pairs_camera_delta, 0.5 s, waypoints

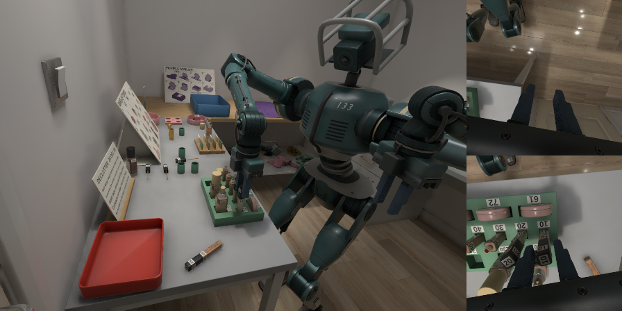R 27 103 710, -10 89 44, 43 44 -79, 28. L 324 100 499, -11 89 44, 22 45 -87, 28. Base. Camera 1305, 11 -90 -43

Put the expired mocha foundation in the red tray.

R: position x=-19 y=-39 z=-7 rotation rx=-0.7 ry=+1.1 rz=+2.2 grip=+20 | L: rotation rx=+0.0 ry=+0.0 rz=+0.2 | base forward=+0 left=+0 turn_left=+0.0
